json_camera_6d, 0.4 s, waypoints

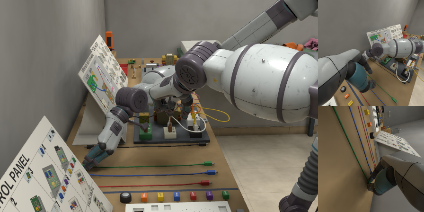R -227 181 1170, -71 68 19, 5 31 -95, 0, tips 21 46 153, 24 73 156, 9 54 85. L 48 19 1036, 25 64 72, 89 15 -44, 11, tips 21 -36 153, 23 -81 155, 9 -54 93. Base. Camera 582, 0 -94 -34
{"right": {"position": [-0.227, 0.181, 1.170], "rotation": [0.707, 0.660, 0.253, 0.046, 0.314, -0.948], "gripper": 0.000, "thumb": [0.021, 0.046, 0.153], "index": [0.024, 0.073, 0.156], "middle": [0.009, 0.054, 0.085]}, "left": {"position": [0.048, 0.019, 1.036], "rotation": [0.391, -0.750, 0.534, 0.887, 0.152, -0.436], "gripper": 0.011, "thumb": [0.021, -0.036, 0.153], "index": [0.023, -0.081, 0.155], "middle": [0.009, -0.054, 0.093]}, "base": [0.000, 0.000, 0.000]}

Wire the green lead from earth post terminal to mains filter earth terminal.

{"right": {"position": [-0.229, 0.144, 1.161], "rotation": [0.796, 0.578, 0.177, -0.027, 0.327, -0.945], "gripper": 0.000, "thumb": [0.022, 0.054, 0.150], "index": [0.026, 0.060, 0.151], "middle": [0.009, 0.054, 0.079]}, "left": {"position": [0.047, 0.025, 1.041], "rotation": [0.391, -0.750, 0.534, 0.887, 0.152, -0.436], "gripper": 0.011, "thumb": [0.021, -0.036, 0.153], "index": [0.023, -0.081, 0.155], "middle": [0.008, -0.054, 0.092]}, "base": [0.000, 0.000, 0.000]}
